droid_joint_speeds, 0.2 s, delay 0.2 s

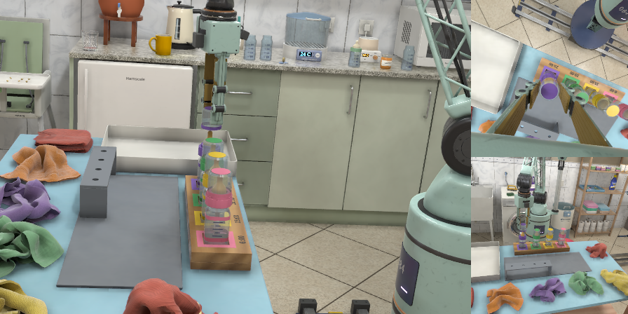R joints 23 21 112 -1 48 142, 625 -249 246, -1 0 -100, -27 96 0, 53. Torso joints 29. Base. Camera 732 1453 683, -10 -95 -31, -99 8 8

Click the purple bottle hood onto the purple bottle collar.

[0.00, 0.08, 0.07, 0.00, -0.15, 0.00, 0.72, 0.000, 0.000, 0.000, 0.00]
